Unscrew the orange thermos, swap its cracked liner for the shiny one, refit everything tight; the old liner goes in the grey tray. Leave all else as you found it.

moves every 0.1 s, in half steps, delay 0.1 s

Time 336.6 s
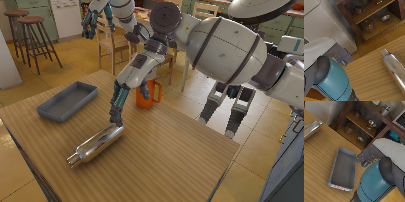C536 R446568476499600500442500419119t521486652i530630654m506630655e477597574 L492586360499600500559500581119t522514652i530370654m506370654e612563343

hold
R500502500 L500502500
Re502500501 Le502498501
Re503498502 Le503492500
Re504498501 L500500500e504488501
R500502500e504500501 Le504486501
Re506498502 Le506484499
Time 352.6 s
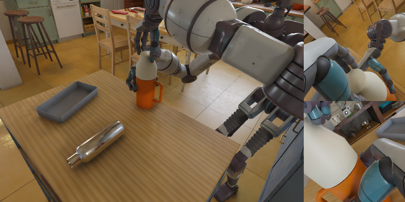C536 R500617440535541416408500462087t521506654i529616657m506612655e577662557 L501577438499600499542500409069t522487654i533398655m509397655e575542324

L500502500501592496500
L502500501500600497500e438534579
L503502502500608497500
L500500503500612497500e438510606
Re500504497 L500502503497608498500t500498500i500502500m500503500e446484605
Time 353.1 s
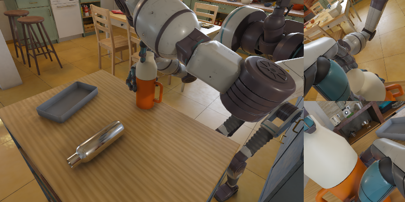C536 R500617440535541416408500462087t521506654i529616657m506612655e578662557 L502577438499600501457500410069t522487654i533398655m509397655e560555340

L500500503496594499500t500495500i500504500m500505500e464448588
Re498506499 L502500501496582499500i500505500m500505500e474448575
Re497506500 L502494501496566499500t500496500i500505500m500505500e486440559
L500502500497536498500t500496500i500506500m500505500
Lt500496500i500506500m500505500
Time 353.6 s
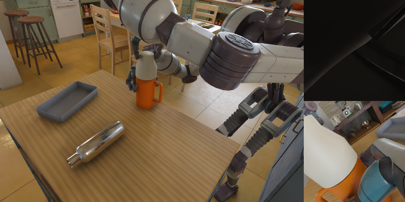C536 R500617440535541416408500462087t522507654i530616657m506612655e578662557 L502578438500600501405500470059t522482654i533403655m509403655e551546360

L501502498t499496500i500506500m500505500
L501502498497500500500t499500500i500502500m500501500
Lt500489498i500506498m500505498
Lt502475495i499512497m500511496
Lt503463491i498518496m499517495
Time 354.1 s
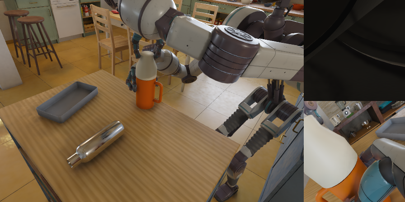C536 R500617440535541416408500462087t521507654i529616657m506612655e578662557 L501577438500600500403500475051t521479653i534408655m509407654e551544362

hold
Lt503464490i498520496m499518495
hold
L500500500500484500500e507484488
Rt503538496i500488502 L500500500500442500500e527476448
L501500498502406501500
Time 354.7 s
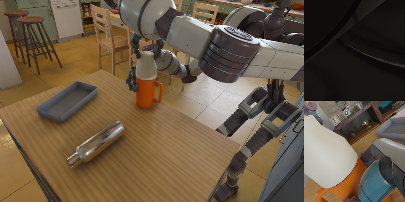C536 R500617440535541416408500462087t521507654i529616657m506612655e578662557 L501577438500600500404500471049t521477653i534409655m508407654e552543361

L501500496502390501500e555488394
L497500498502388501500e565476394
L497500500503388502500e571466398
L497500500503390502500
L498500499502396504500e577438428
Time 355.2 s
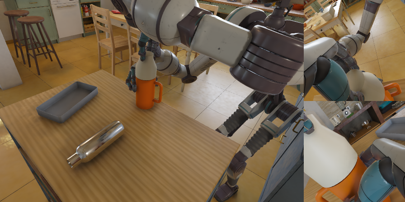C536 R500617440535541416408500462087t522507654i529617657m506612655e578662557 L501577438501600499477499403049t521477653i534409655m509408654e569534334

L498498499502404504500e576412452
L498498499502412504500
L498498499502418504500e566388499
L498498499500422503500
L500496500500426503500e559366552
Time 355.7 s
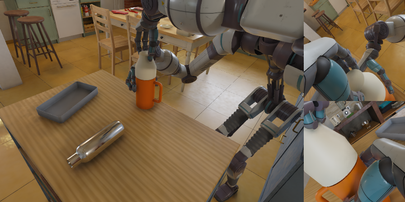C536 R500617440535541416408501462087t523508654i529618657m506613655e578662557 L501577438501600500557499418049t521478653i534409655m509408654e586507330

L499496502499428504500t504464491
L499496502499430504500
L499496502499430502500e534404588
Rt500536496 L498496499499430502500e512448564
L498496499499430504500e494478545
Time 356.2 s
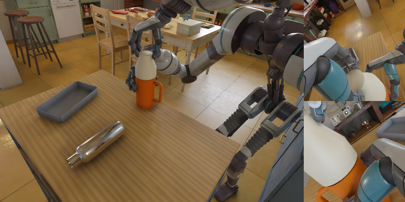C536 R500617440535540416408501462087t523508654i529618657m506613655e577662557 L501577439502600500595499470049t522478653i534409655m508408654e595481350

L497496498498422503500e472500537
L497496500499408502500e445524536
L498498503499398502500e422548537
L498498503499394502500e406572539
L499498502497390500500e395594543
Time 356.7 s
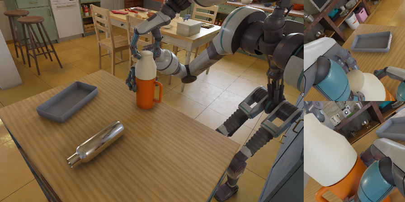C536 R500616440535541416408501462087t523508654i529618657m506613655e577662557 L501577438501600502592499540049t522478653i534409655m508408654e585485356

L500498500496388499500e409578562
L502498501497390498500
L505498504497390498500e442544577
L505498504497390498500
L501500498498390496500e468522566
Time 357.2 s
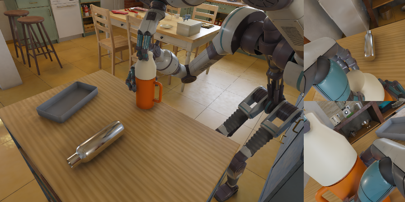C536 R500616440535541416408501462087t523508654i529617657m506613655e577662557 L500577438499600502515499599049t522478653i534409655m508408654e565503371

L501494498498418496500e489496554
L502488501500462497500
hold
L501496498
hold
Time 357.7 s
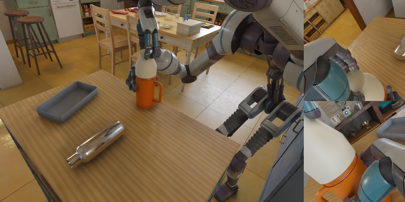C536 R500617440535541416408500462087t521508654i529617657m506613655e578662557 L501575438500600500458500591049t522478653i534409655m508408654e561504381

hold
L502496501
L502484501500502500500e508482509
L500468500500506500500e516470512
L500442500500518500500e527456510
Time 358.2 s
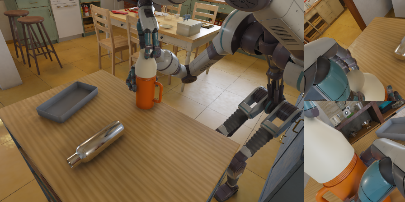C536 R500617440535541416408500462087t521508654i529617657m506613655e578662557 L501573437500600500460500591049t522478653i534409655m508408654e563501382

L502420501500530500500e535448504
L502408501500538500500e540446500
L504412495500542500500
L516428479500554500500e538472446
L530444460500568500500
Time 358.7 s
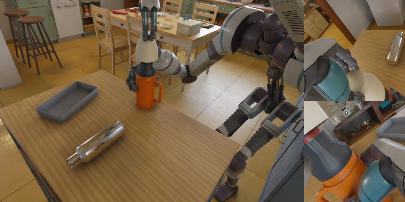C536 R500617440535541416408500462087t521508654i529617657m506613655e578662557 L501552437501600500490500600049t522478653i534409655m508408654e573489378

L546474435502578501500
L557500420502584501500
L556524422500586500500e572524341
L548542433500584500500e569542352
L532570457501582498500e549568369
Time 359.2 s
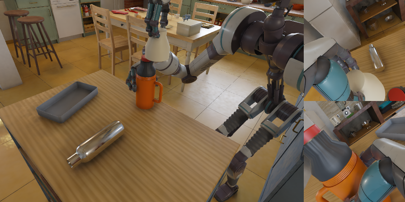C536 R500617440535541416408500462087t521508654i529617657m506613655e578662557 L512549421500600499555501584049t522478653i534409655m508408654e587490347

L517598478501578498500e528588386
L504616491501574498500e515594406
L500622497501570498500e508600419
L500620500504560498500e505598434
L500618500504546498500e501588448
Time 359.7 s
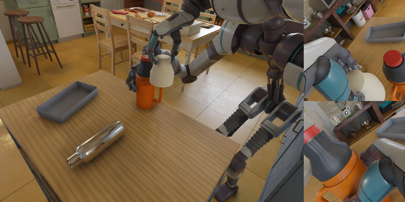C536 R500617440535541416408500462087t521508654i529617657m506613655e578662557 L517574415500600498596501527049t522478653i534409655m508408654e594511320

L498614499503532500500e495580464
L497610500503520500500e489574474
L500606500503510500500e485564486
L500600500e482556494
L500588500e481552498
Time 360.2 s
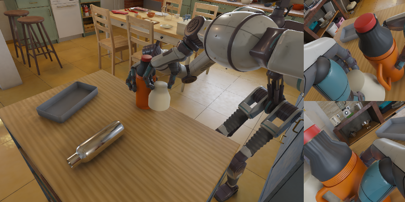C536 R500617440535541416408500462087t521508654i529617657m506613655e578662557 L518606415500600500600500499049t522478653i534409655m508408654e591534311

L500572500e484546498
L500546500e491528498
L500524500
L502510501
hold
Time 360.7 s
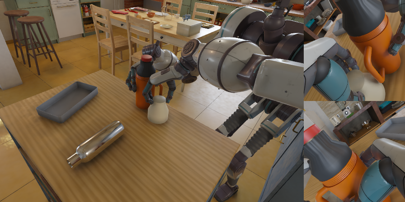C536 R500617440535541416408500462087t521508654i529617657m506613655e578662557 L517619415500600500600500499049t522478653i534409655m508408654e589541311

hold
Lt502472494i498515497m501513497
L500500500t501490499i499505499m500504499
Lt500501500i500499500m499500500
Lm499500500
Rt503536496i500488502m499484499 Li500499500m500499500
L500496500t500500499i500499500
L500476500t500502500i500497500m500497500
L500448500t500505500i500493500m500493500
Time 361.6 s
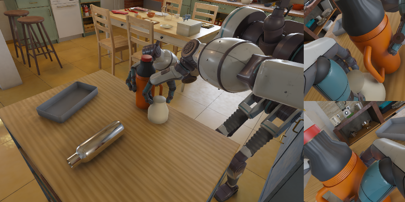C536 R500617440535541416408500462087t521508654i529617657m506613655e578662557 L517619415500600500600500499054t522481653i534407655m508406655e589541311

L500418500t500508500i500491500m501490500e516448505
L500398500t500508500i500490500m501489500e521438506
L500388503500506500500e527442500
L500388503500514500500t500495500i499503500m500503500e531448498
L500384503501530498500t500493500i500505500m500505500e538456493
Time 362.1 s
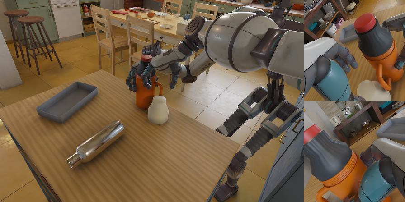C536 R500617440535540415408500462087t522508654i529617657m505613655e578662557 L517595416500600500600500496075t522490653i534395655m509393655e596526311

L498382506500546497500m500505500
L484394525501560498500t500499500i500500499m500501500
L466414549501568498500t500492499i499504499m500504499
L444452575501558498500t499500500i500502500m500502500e432514544
L430486590503540500500t500496500i500503500m500503499e415512564
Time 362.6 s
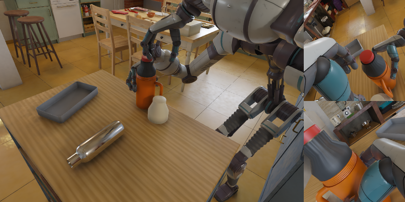C536 R500617440535541416408500462087t522508654i529617657m505613655e578662557 L513567423500600499587500450059t522480653i533402654m509400654e593523314

L438504583502526501500t500503500i500500501m500501500e423512562
L453506562502516501500t500501500e443510550
L478504533502508501500i500499500
L493502510
hold
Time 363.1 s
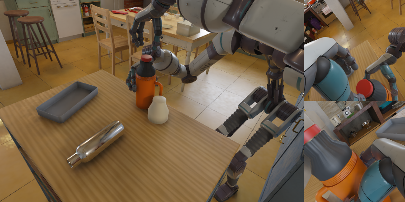C536 R500617440535541416408500462087t522508654i529617657m505613655e578662557 L501567439501600500576499435059t521482653i533402655m509402654e580525325

hold
L501522498500500500500
Rt501536496m501485499 L502540497
L502550497
L501546498t500498500i500502500m500501500
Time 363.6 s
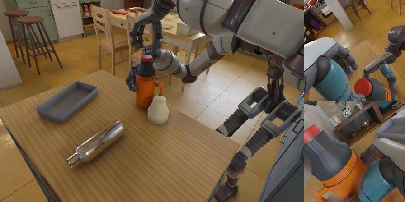C536 R500617440535541415408500462087t522508654i529617657m506613655e578662557 L501571438500600500576500435060t521482653i534402654m509402654e580527324

L501536498t500495500i500505500m500505500e499514494
L500526500e500508497
Lt500496500i500505500m500504500e500500500
L500504500t500497500i500505500m500504500
Lt500497500i500505500m500504500
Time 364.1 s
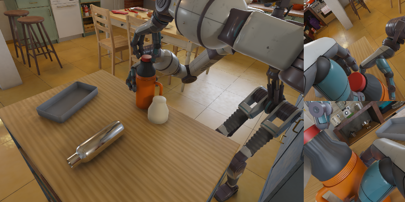C536 R500617440535541416408500462087t522508654i529617657m506613655e578662557 L502580438500600500576500435050t522477653i534407654m509407654e579531323

Lt500497500i500505500m500504500
Lt500497500i500505500m500504500
Lt500496500i500505500m500504500
Lt500501500i500499500m500504500
Li500499500m500501500
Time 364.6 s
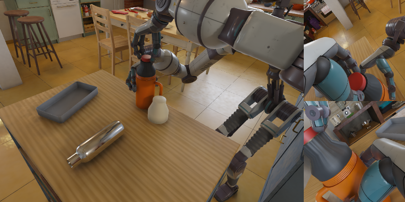C536 R500617440535541416408500462087t521508654i529617657m506613655e578662557 L501580438500600500576500435040t522474653i534414655m509413654e580531323

Lt500493499i499504499m500502499
Lt501484497i499509498m500506498
Lt502478496i499512498m500509497
Lt502481496m500510497
Lt502481496i499512498m499511497
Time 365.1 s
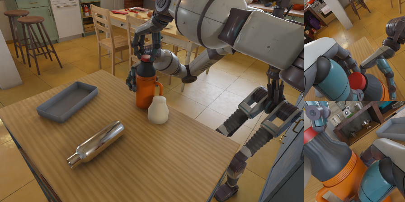C536 R500617440535541416408500462087t521508654i530617657m506613655e578662557 L501580438500600500576500435037t521471653i534414655m509414654e580531323

hold
L502498501i498512497
L500486500m500510497
L498470499
L493444492
L480432483t502483496i499510497m500507497
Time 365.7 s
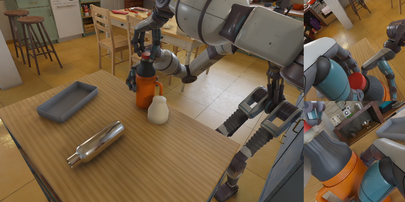C536 R500617440535541416408500462087t521508654i530617657m506613655e578662557 L501575438500600500576500435036t521471653i534414655m509415654e580530323

L452454461t502487497i499509498m500505498e500494503
L424490438e496512499
L411520426t502485497m500506498e491532496
L414534428t502483497i499510498m500507498e487538498
L432564444t502480496i498511498m500508498e485548496
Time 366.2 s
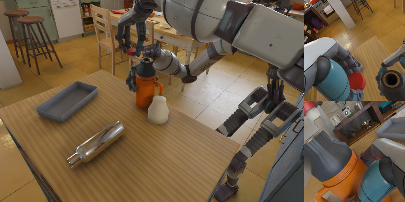C536 R500617440535541416408500462087t521508654i529617657m506613655e578662557 L483571422501600500576500435036t521472653i534415655m509415654e578533323

L450588460i498511497m500508497e488554493
Rt503536496 L468610473t502480495i498512497e490562490
L478616479e497556488
L486614485499500502500
L488612489
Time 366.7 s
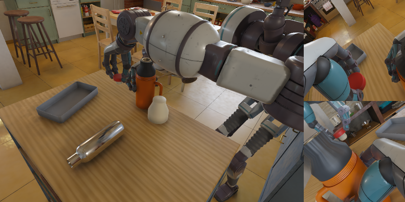C536 R500617440535541416408500462087t522508654i530617657m506613655e578662557 L474595415501600500576500435036t521472653i534415655m509415654e576545322

L492604494e496554495
L495604496e498548496
L498598499e496548499
L500596500e498546499
L501584498e496540502
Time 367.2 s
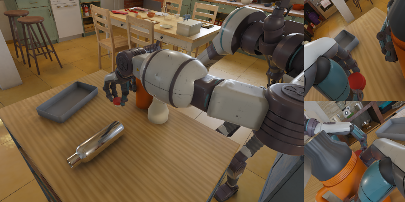C536 R500617440535541416408500462087t522508654i530617657m506613655e578662557 L472623414500600500576500435036t521472653i534415655m509415654e575559321

L501568498e500532500
L503546500
L500522500
hold
hold
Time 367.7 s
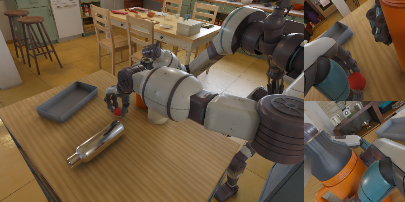C536 R500617440535541416408500462087t522508654i529617657m506613655e578662557 L472635414500600500576500435036t521472653i534415655m509416654e574567321

L500506500
hold
Lt502484497i499509498m500506499
Lt501495499i500503499m500502499
L500504500t500501500i500499500m500499500
hold
Li500499500m500499500
Lt500501500i500499500m500499500
L501498498t500502500i500497500m500497500
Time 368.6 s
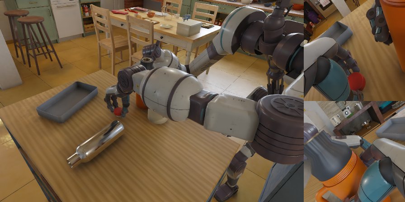C536 R500617440535541416408500462087t522508654i530617657m506613655e578662557 L472635414500600500576500435040t521474653i534413655m509414654e574567321

L500478500t500507500i499491500m500492500
L500454500t501509500i499489500m500488500
L500426500t501507500i500492500m500491500e500462500
L500408500t500503500e504450498
L500398503500502500500e500448503
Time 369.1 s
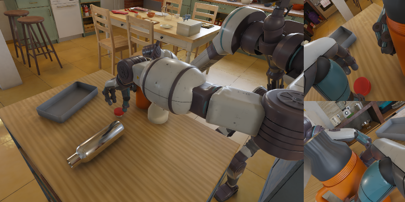C536 R500617440535541416408500462087t522508654i530617657m506613655e578662557 L472622414500600500576500435060t521483653i534402655m509402654e575560320

L504398505i500499500e503450502
L507398508500506500500t500502500i500497500m500497501e502454504
L513396510500510500500e501456506
L518398513500514497500e501460506
L520392517501518498500m500499500e500458510
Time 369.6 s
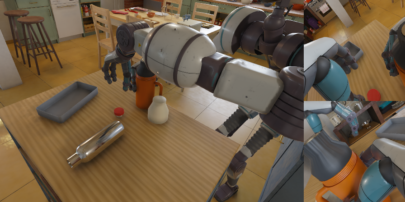C536 R500617440535541416408500462087t522508654i530617657m506613655e578662557 L475594416500600500571500430065t521484653i534399655m509399655e576548321

L526394522501520498500t500501500e499460512
L532402527500522500500e499464512
L547416540500522500500e499464512
L565442554500520497500
L578470566500516497500
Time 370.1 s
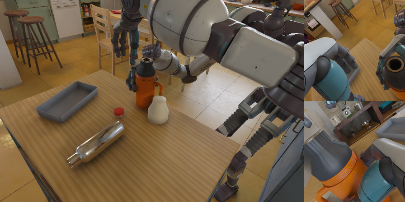C536 R500617440535541416408500462087t522508654i529617657m506613655e578662557 L486571425499600500557500418066t521485653i534399655m509399655e576538324

L580492567501514498500e504486501
L570502557501510498500e502492501
L553504542501506498500e503494500
L528504523501504498500e498498503
hold
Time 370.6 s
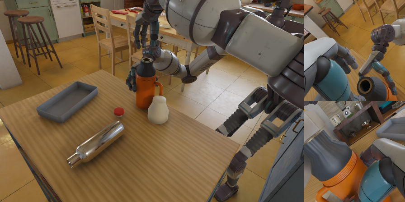C536 R500617440535541416408500462087t522508654i529617657m506613655e578662557 L502570438500600500550500413066t521485653i534399655m509399655e577536324

L500500500
hold
L500504500
L500524500
L500546500
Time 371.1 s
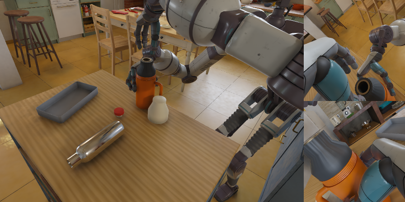C536 R500617440535541416408500462087t522508654i529617657m506613655e578662557 L502572438500600500549500413066t521485653i534399655m509399655e576537324

L500556500
L500554500t500498500i500502500m500502500e500522493
L500542500t500494500i500505500m500505500
L500528500m500505500
L500514500i500505500m500505500
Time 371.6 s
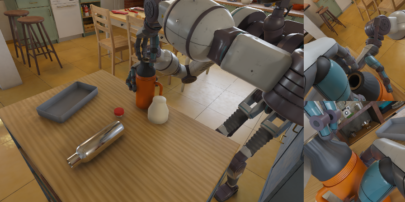C536 R500617440535541416408500462087t522508654i529617657m506613655e578662557 L502584438500600500549500413060t521482653i534402655m509402655e576542322

Lt500496500i500505500m500505500
Ri500489502m500484499 Li500505500m500505500
Lt500497500i500505500m500505500
Lt500496500i500505500m500505500
Lt500495499i500503499m500503499
Lt501481497i499509498m500508497
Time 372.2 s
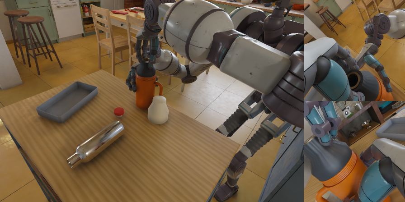C536 R500617440535541416408500462087t522508654i530618657m506613655e578662557 L502585438500600500549500413047t521477653i534409655m509409655e576543322

Lt503468493i498515497m500514495
Lt503465490i498517496m499517494
Lt504464490i498519496m499518494
Li498520495m499519494
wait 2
L500498500499468502500
L500498500499438502500
L503496500499424502500e521418508
L500496500499422502500t509463490i497517496
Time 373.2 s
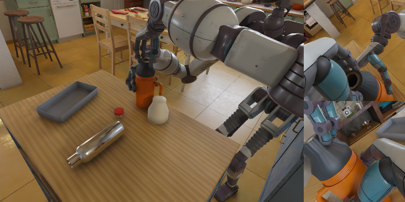C536 R500617440535541416408500461087t522508654i530618657m506613655e577662557 L502585438501600500567499425044t517475653i535412654m509410655e578538322

L500498500499422502500e490470523
L499498502499416502500e473496530
L499498502499410502500
L500496503499406502500e465446574
L500496503496400502500
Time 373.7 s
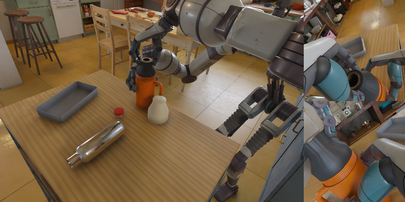C536 R500617440535541416408500462087t522508654i530618657m506613655e578662557 L501585438501600501600499500044t521476653i534411655m509411655e573525333

L500496503496396502500e456446602
L500496503497396500500
L499496502496398499500e460458610
L500496500496398499500e472444617
L502494501496396499500e480446613
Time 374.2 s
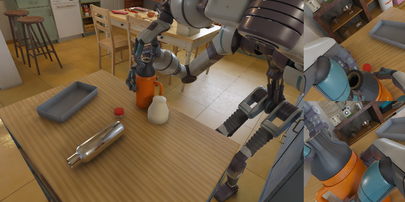C536 R500617440535541416408500462087t522508654i529618657m506613655e578662557 L501585438500600502566498575044t521476653i534411655m509411655e565516353

L502494501496396499500e468496589
L500496500497396498500t503479496i499511498m500510497
L500500497497396498500t500498500i500501500m500501500e477506568
L501496498497416498500t500501500i500499500m500499500e493482560
L503496502497456498500
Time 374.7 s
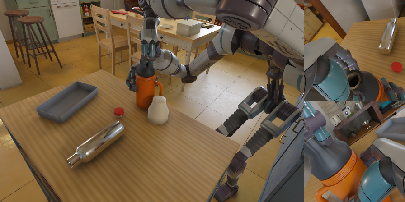C536 R500617440535541416408500462087t523508654i530618657m506613655e578662557 L501585437499600501477499597046t521477653i534410655m509410655e558513374

Lt501500500i500499500m500499500
Li500499500
L500500500501520498500t501503500i500496500m500496500
L499500502501562498500t501506499i500493499m500493499e507504468
L502500501500596500500t500507499i499493499m500493499e512506444
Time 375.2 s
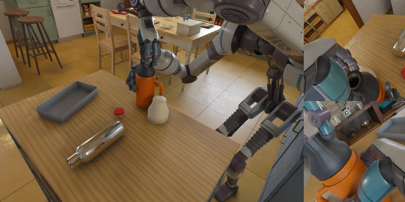C536 R500617440535541416408500462087t523508654i530618657m506613655e578662557 L501584437500600500463500593051t521479654i534408655m509408655e558512377

L502500501500610500500t500503500i499496500m500496500
L502498501500610500500t500499500
L502500501500610500500e537496410
L502500501502610501500
L501500498503610500500e546520389
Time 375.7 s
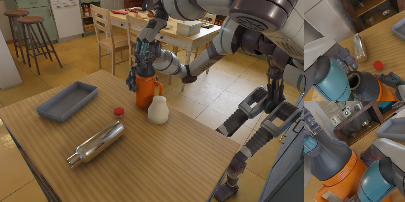C536 R500617440535541416408500462087t522508654i530618657m506613655e578662557 L501584438501600499563500578062t521483653i533401655m509401655e566512355

L502502497503610500500
L502500497504608501500e547550390
L501502498504604501500
L501500498504594501500e536564415
L500502497503588500500
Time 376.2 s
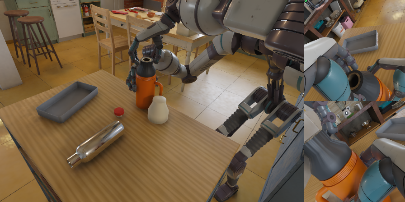C536 R500617440535541416408500462087t522508654i529618657m506613655e578662557 L502584438500600498600500500061t522483653i533402655m509401655e575521333

L501500498504582498500e518562449
L500502500504578498500
L500500500504578498500
L498502499504578498500e488570489
L498502499504578498500
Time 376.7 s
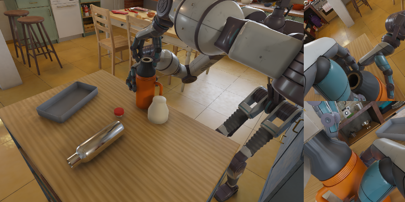C536 R500617440535541416408500462087t522508654i529618657m506613655e578662557 L502584438500600499568499426061t522483653i533402655m509401655e577541322

L500502500502578497500
L503502500502584497500e458568533
L502502501501590498500
Rt501536496 L500502500500596497500e442546567
L499500502500600497500e438524583
